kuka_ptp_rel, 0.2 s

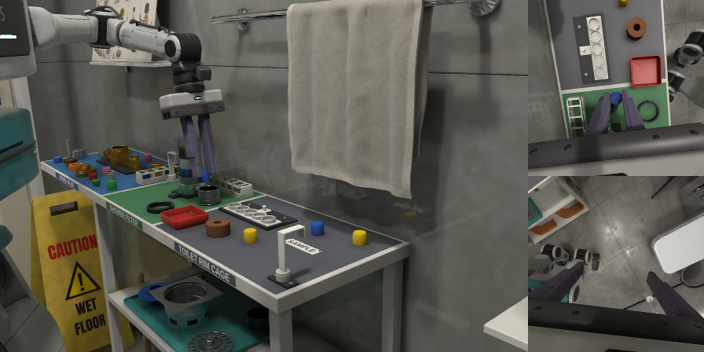R joints 30 119 -5 125 126 -97 28, 262 -390 313, 0 0 -100, 0 -100 0, 128. L joints 97 77 -107 122 87 -69 -7, 388 304 85, 11 -16 -98, -78 -62 1, 22. Torso joints 341. Base. Camera 514 -765 352, 0 97 -26, 100 -1 -4

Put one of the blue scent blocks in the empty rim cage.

R: PTP_REL {A1 0.08, A2 0.01, A3 -0.08, A4 0.07, A5 -0.01, A6 0.04, A7 0.02}
L: PTP_REL {A1 -2.41, A2 -8.46, A3 0.28, A4 -8.01, A5 0.93, A6 2.65, A7 -0.44}
L: GRIP(17.9)
